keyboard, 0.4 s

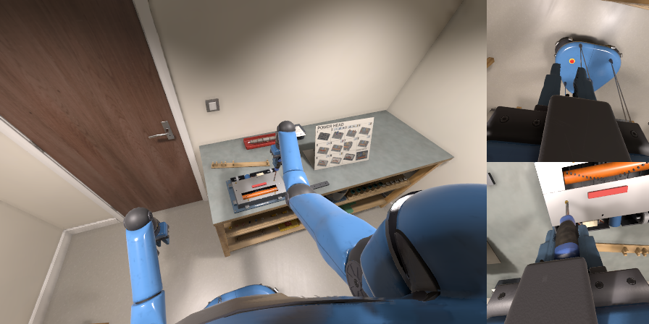R 184 706 606, -1 100 0, -95 0 -30, 30. L -331 762 227, 0 100 0, 96 0 27, 22. Base. Head -16 49. Camera 1766, 0 76 65, 100 0 0

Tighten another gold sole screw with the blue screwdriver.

R> d1 r1 q47 x30
